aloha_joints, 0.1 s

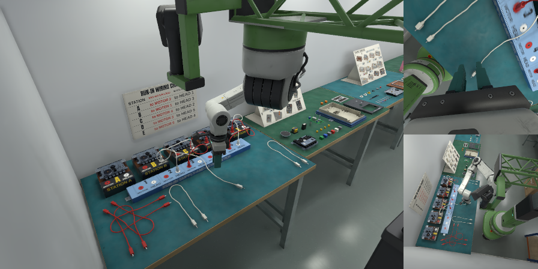R joints 64 83 -124 130 -119 67 8, 582 -5 165, 3 5 -100, 91 -41 0, 26. Torso joints 536. Base. Camera -74 448 812, 73 -43 -53, -54 -84 -5
[1.114, 1.445, -2.162, 2.263, -2.083, 1.163, 0.132, 0.28, 0.536, 0.000, 0.000, 0.000]

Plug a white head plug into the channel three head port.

[1.070, 1.533, -2.231, 2.249, -2.030, 1.022, -0.306, 0.28, 0.536, 0.000, 0.000, 0.000]
